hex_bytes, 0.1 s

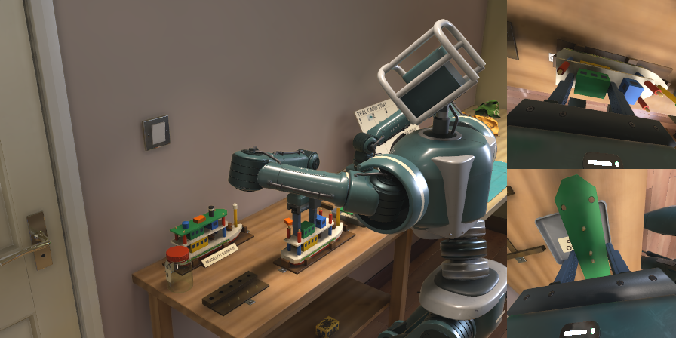R 347 745 1603, 0 100 1, 73 1 -68, 51. L 134 718 1372, 0 100 0, 68 0 74, 62. Base. Camera 817, -1 36 93, 100 2 0

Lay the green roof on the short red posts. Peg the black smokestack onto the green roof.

7F780C7A4800800800A0A7FF7FF7A98008008006F0800800800
